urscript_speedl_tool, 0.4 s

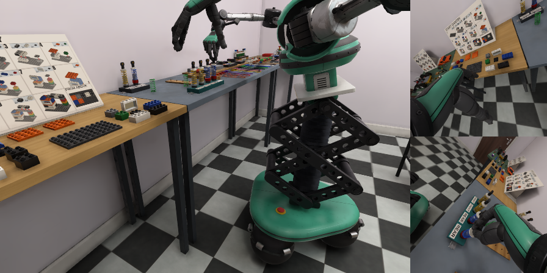R 47 107 1232, 1 100 1, -49 1 -87, 0, tips 16 40 124, 24 49 125, 7 57 125, -10 42 57, -21 41 52. L -12 21 633, 1 100 0, 100 -1 -10, 96, tips 15 12 123, 21 -106 124, 4 -106 125, -13 -107 122, -28 -104 102. Base. Camera 1042, -1 41 91, 100 3 0

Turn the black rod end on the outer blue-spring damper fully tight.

speedl(in_tool([-0.001, 0.005, 0.000, -0.01, 0.00, 1.74]), a=5) # right
rq_move(255) # right
set_thumb([-0.002, -0.001, 0.000]) # right
set_index([0.000, 0.000, 0.000]) # right
set_middle([0.000, 0.000, 0.000]) # right
set_ring([0.000, 0.000, 0.000]) # right
set_little([-0.001, 0.002, -0.003]) # right
speedl(in_tool([0.000, 0.000, 0.000, 0.00, 0.00, 0.00]), a=5) # left
rq_move(0) # left
set_thumb([0.000, 0.000, 0.000]) # left
set_index([0.000, 0.000, 0.000]) # left
set_middle([0.000, 0.000, 0.000]) # left
set_ring([0.000, 0.000, 0.000]) # left
set_little([0.000, 0.000, 0.000]) # left
set_base([0.000, 0.000, 0.000])
